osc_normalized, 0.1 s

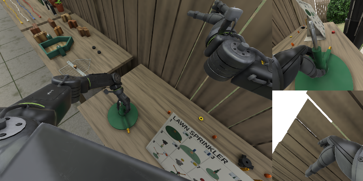R 568 -34 600, 68 73 1, 73 -68 5, 81, tips 13 -10 103, 18 89 104, 3 90 105, -11 90 102, -24 88 86. L 395 210 63, -51 4 -86, 8 100 0, 35, tips 13 -15 104, 20 -62 106, 5 -62 105, -8 -34 48, -18 -34 44. Base. Camera 123 22 769, 52 19 -83, 33 -94 0

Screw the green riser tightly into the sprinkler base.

[0.000, 0.000, 0.000, 0.000, 0.000, 0.000, -1.00, 0.000, 0.000, 0.000, 0.000, 0.000, 0.000, 0.000, 0.000, 0.000, 0.000, 0.000, 0.000, 0.000, 0.000, 0.000, -0.003, 0.001, 0.001, 0.001, -0.001, 0.285, 0.05, 0.000, 0.000, 0.000, 0.000, 0.000, 0.000, 0.000, 0.000, 0.000, 0.000, 0.000, 0.000, 0.000, 0.000, 0.000, 0.000, 0.000, 0.000]
